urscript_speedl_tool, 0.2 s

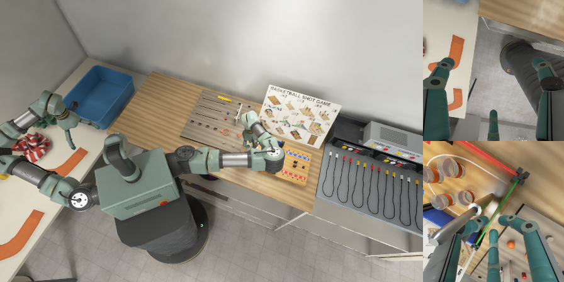R 233 1178 635, 16 98 -5, -91 17 37, 21, tips 0 -19 147, 17 9 146, -16 10 147. L -645 948 574, 0 100 0, 92 0 38, 142, tips 0 82 147, 71 -41 147, -71 -41 147. Base. Camera 1277, 0 87 49, 100 0 0

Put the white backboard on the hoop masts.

speedl(in_tool([0.000, -0.007, -0.043, -0.33, 0.02, 0.00]), a=5) # right
rq_move(216) # right
set_thumb([0.000, 0.000, 0.000]) # right
set_index([0.000, 0.000, 0.000]) # right
set_middle([0.000, 0.000, 0.000]) # right
speedl(in_tool([0.000, 0.000, 0.000, 0.00, 0.00, 0.00]), a=5) # left
rq_move(0) # left
set_thumb([0.000, 0.000, 0.000]) # left
set_index([0.000, 0.000, 0.000]) # left
set_middle([0.000, 0.000, 0.000]) # left
set_base([0.000, 0.000, 0.00])
